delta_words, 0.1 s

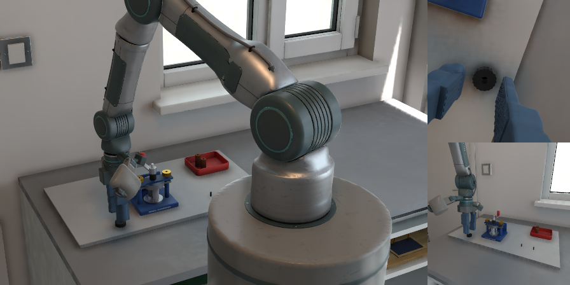R -217 926 1522, 5 100 -8, 47 -9 -88, 36. Base. Camera 977, 1 43 90, 100 -1 0

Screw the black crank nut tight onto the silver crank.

R right 1 down 10 B500500500
